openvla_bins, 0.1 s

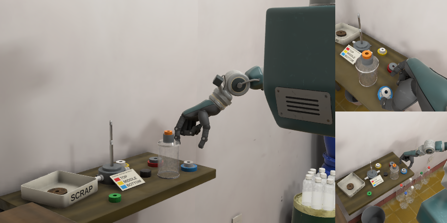R 65 91 1290, -19 97 -18, -90 -9 44, 37, tips 15 11 124, 15 83 125, 7 43 74, -10 40 66, -22 39 59. Base. Camera 412, 0 -98 -19

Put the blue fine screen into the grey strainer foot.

128 134 129 127 128 130 99 128 128 128 128 128 128 128 128 128 128 128 128 128 128 128 128 128 128
